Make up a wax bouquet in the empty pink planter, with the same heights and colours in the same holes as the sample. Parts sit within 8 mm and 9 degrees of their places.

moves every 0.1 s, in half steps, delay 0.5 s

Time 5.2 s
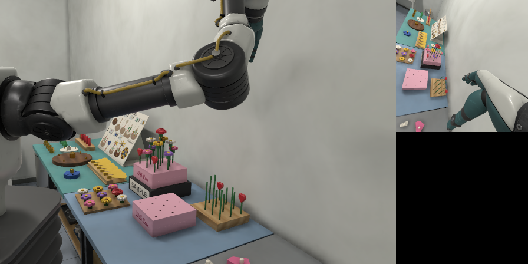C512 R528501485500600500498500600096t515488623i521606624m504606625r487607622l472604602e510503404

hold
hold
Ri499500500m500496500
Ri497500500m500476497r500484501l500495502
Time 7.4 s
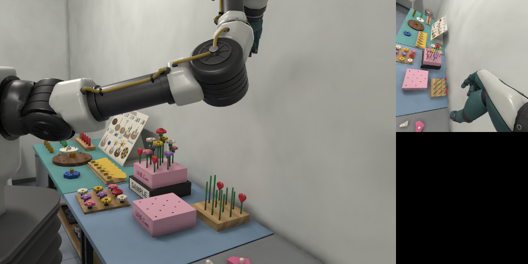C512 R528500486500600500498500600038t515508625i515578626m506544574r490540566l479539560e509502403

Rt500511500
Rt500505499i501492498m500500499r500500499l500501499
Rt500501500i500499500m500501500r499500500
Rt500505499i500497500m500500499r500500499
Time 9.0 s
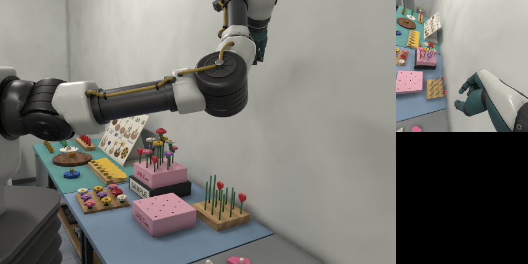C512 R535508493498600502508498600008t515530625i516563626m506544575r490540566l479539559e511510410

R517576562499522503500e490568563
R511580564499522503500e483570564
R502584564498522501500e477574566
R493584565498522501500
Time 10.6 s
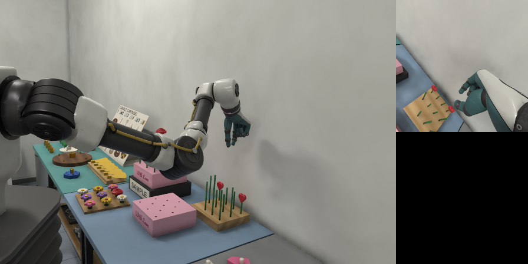C512 R531573544495600503561501579008t515530625i516563626m506544575r490540566l478540559e487562459

R466516517498504497500
R471510511
R480506505501502497500
R491500501
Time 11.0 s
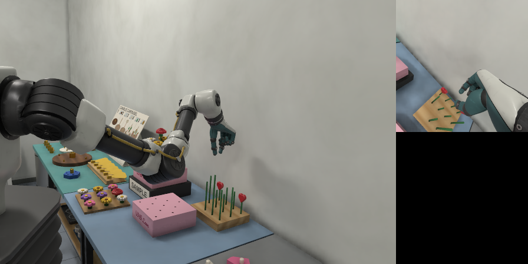C512 R522581550498600501566501575008t515530625i516563626m506544575r490540566l478539559e479567464

hold
hold
R496496498
hold
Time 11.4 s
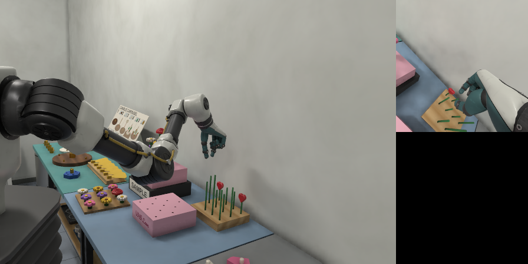C512 R515585554499600500568500573008t515530625i516563626m506544575r490540566l478539559e471570467

R497494495
R497494495
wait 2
R504496502
R510498505
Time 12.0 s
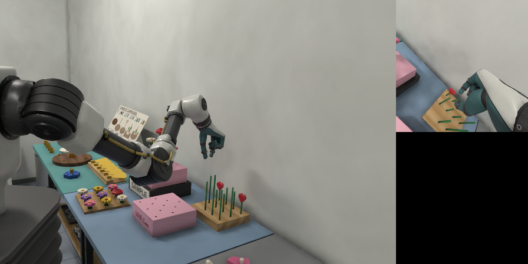C512 R514586554500600500568500573008t515530625i516563626m506544575r490540566l478539559e470571468

R511512507
R510530505
R506534501
R502524499
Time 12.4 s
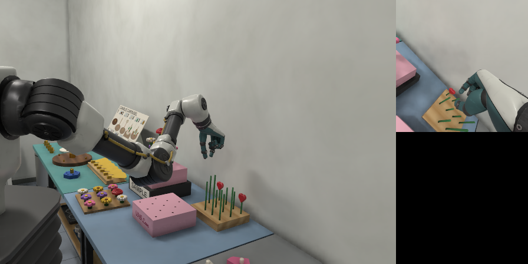C512 R515586554500600500568500573008t515530625i516563626m506544575r490540566l478539559e471571468

R499510498
hold
hold
R496496498
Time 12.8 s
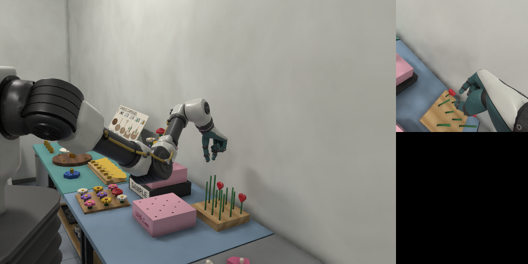C512 R517590555500600500568500573008t515530625i516563626m506544575r490540566l478540559e470570468

R496498498
R499508498
R501520497
R501536497
R501546497500502500500
R501542497
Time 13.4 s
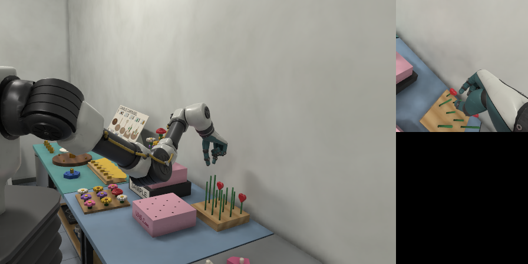C512 R517593555500600500568500573008t515530625i516563626m506544575r490540566l478539559e470571467

R499534498500500500500t500507500i500494500
R499526498
R498518497t500503499i500497499
R496508498t500506498i501494498m500500498r500500499l500500499
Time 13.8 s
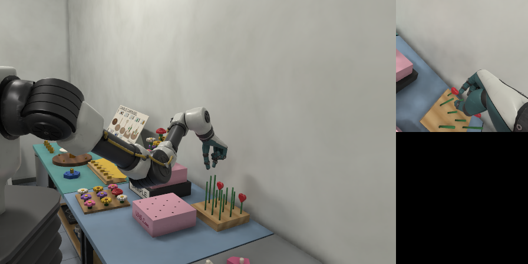C512 R518598555500600500568500573008t515530625i516563626m506544575r490540566l478540559e470573467

Rt500501500i500498500m500500499r501500500l500499500
hold
Rt500501499i500499499l501500500
Rt500502499i500498499m500500498r500500498l501501498
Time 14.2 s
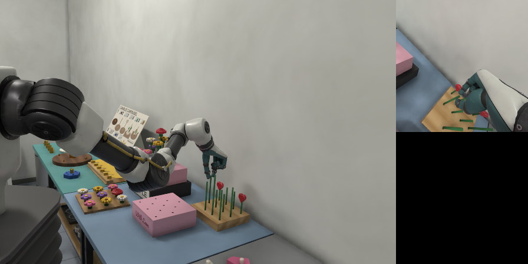C512 R518607556500600500569500573001t515535625i516559626m506544575r490540566l478540559e469575466

Rt500504499i500497499m500500497
Ri500496499m500500497r499500497l500500498
Rm500500497l500500498
Ri501496499r500501498
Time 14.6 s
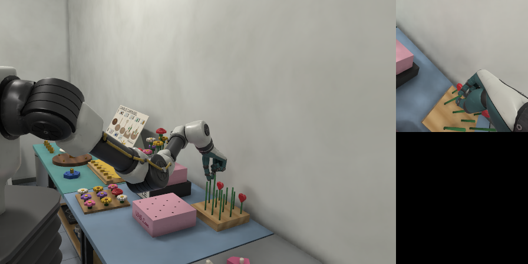C512 R518609556500600500569500573000t515537625i516556626m506544574r491540566l478539559e468575465

Rt501504499r500501498
R501496497m500500499
hold
Rt500503499i500498499
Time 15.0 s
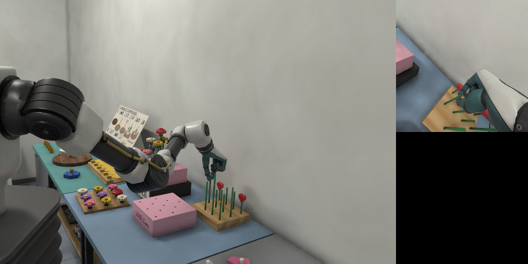C512 R518609556500600500569500573000t515538624i516555625m506544571r490540563l479540557e468575465

Rt500502499m500500501
Rr500500501l500500501
Rt500503499
R498488497t500504499i500496499
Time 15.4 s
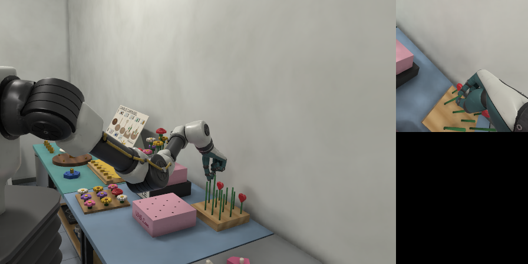C512 R518609556500600500569500573000t515538624i517555625m506544569r490541561l479540556e468575465

R498474497m500500499r500500499l500500499
R496462498t501504499
R496452498
R485450488500496500500
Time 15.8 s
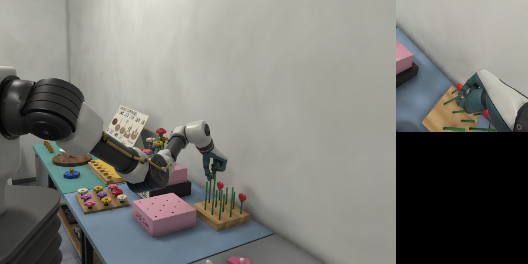C512 R518609555500600500569500573000t515538624i516556625m506544570r490541562l479540556e469575465

R468452471500492500500
R447456453500484500500
R431460442500476500500
R420468432500472500500
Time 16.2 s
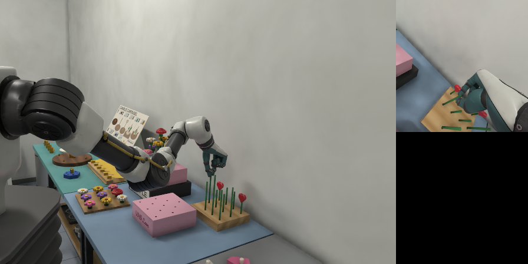C512 R518603555500600500569500573000t515538624i516555625m506544569r490541561l478540555e469574466

R418474428498470501500
R417476431499470503500
R417478431499470503500
R416484429498470501500
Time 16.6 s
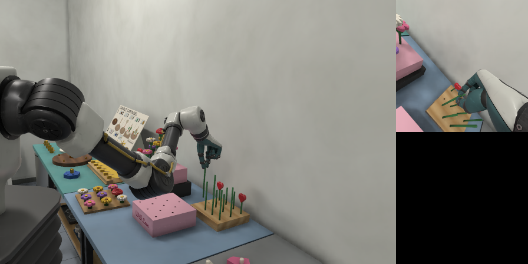C512 R508593547501600500560499580000t515538624i516555625m506544569r490541561l478540555e474579457

R416488429498470501500
R424498439498476501500
R440510452499484503500
R460520470499492503500
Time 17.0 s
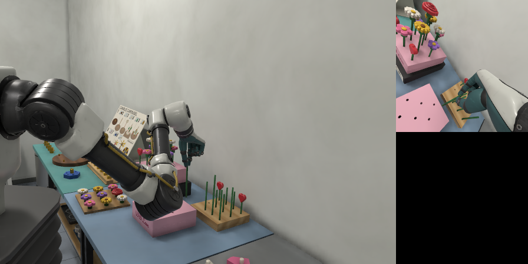C512 R493589534501600501544499590000t515538624i516555625m506544569r490541561l478540555e479583445

R480524487
R492520498
hold
hold
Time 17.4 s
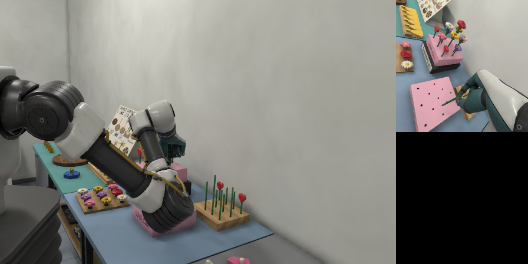C512 R477588520501600501526499597000t515538624i516555625m506544569r490541561l478540555e486583431

hold
hold
hold
R497498502
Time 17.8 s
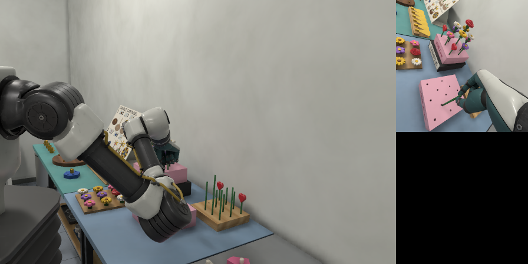C512 R474593517500600500524500597000t515538624i516555625m506544569r490541561l478540555e485585426

hold
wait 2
R497502502
R496506505
hold
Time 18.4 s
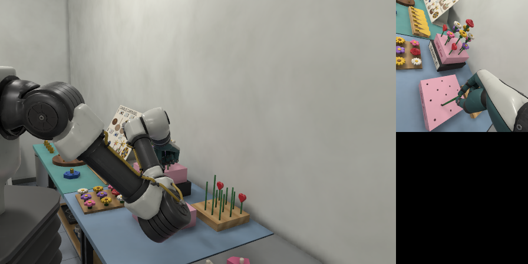C512 R474593518500600500524500597000t515538624i516555625m506544569r490541561l478540555e485585426

hold
hold
R498498501
R500500500
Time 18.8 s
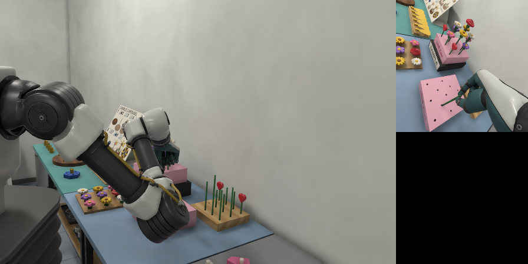C512 R474593518500600500524500597000t515538624i516555625m506544569r490541561l478540555e484586427

R500504500
R497508499
R496512498
R499516494
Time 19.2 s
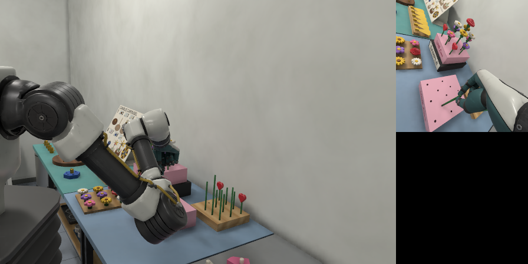C512 R474594518500600500524500597000t515538624i516555625m506544569r490541561l478540555e483587427

R499522491
R498524489
R499520494
R499514498
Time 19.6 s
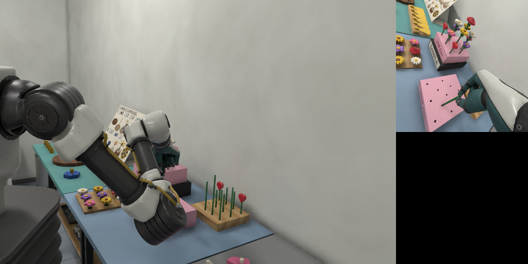C512 R474596518500600500524500597000t515538624i516555625m506544569r490541561l478540555e483587426

R497506499
hold
hold
hold
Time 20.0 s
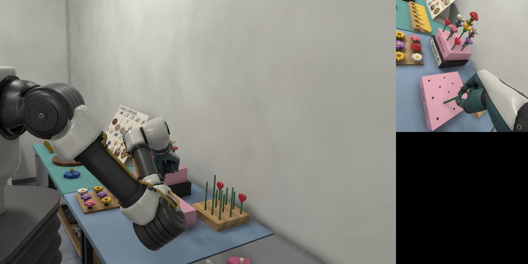C512 R474601517500600500524500597000t515538624i516555625m506544569r490541561l478540555e483588422

Rt500502500i500498500
R497492499t500501500i500499500
R498482501t500498500i500502500
R499472503t500496500i499504500
R509470506t500494500i499507500m500500501r500500501l500500501
R523472514500498500500m500500502r500500502l500500502
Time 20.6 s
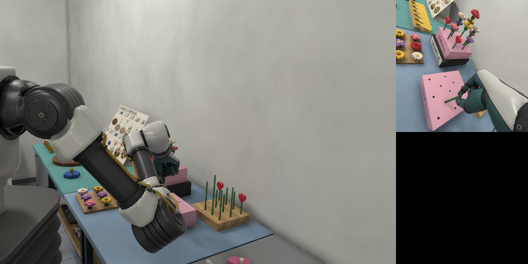C512 R474603516500600500524500597000t515538624i516555625m506544569r490541561l478540555e482588421

R546476528500492500500m500500502
R566480539500488500500m500500502r500500502l501500502
R579482548500486500500m500500502r500500502
R583484550500486500500m500500502r500500502l500500502
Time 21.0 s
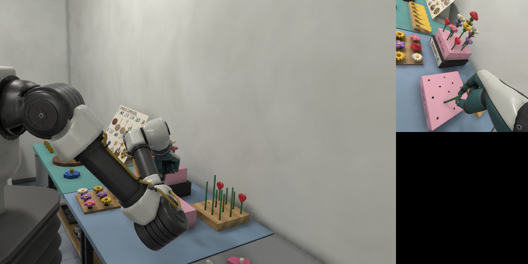C512 R475599517500600500524500597001t515535624i516558626m506544569r490541561l478540555e486585422

R583484550502484499500m500500502r500500502l500500501
R584486549502484499500l500500501
R578490546502488499500
R565494537502490499500
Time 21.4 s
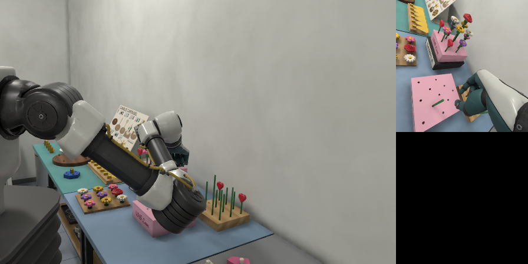C512 R486595523500600500517500598007t515531624i515563626m506544571r490541564l478540558e496573425

R545500526
R527502516
R510502505
hold
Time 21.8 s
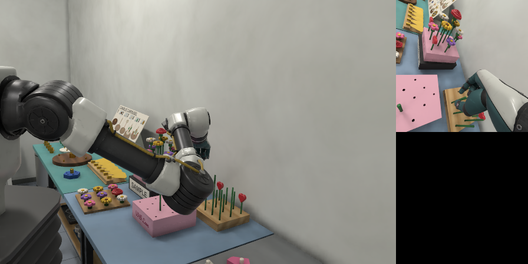C512 R503593533500600500507501600007t515531624i515563626m507544573r490541566l478540559e497569433

hold
hold
hold
R497496499500498500500
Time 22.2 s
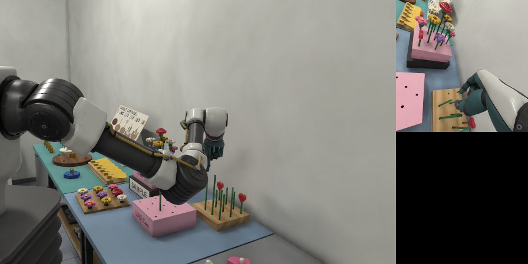C512 R514593540499600500503500600007t515531624i515563626m507544574r490541566l478540559e493569442

R496502498
R496512498
R496528498
R496542498
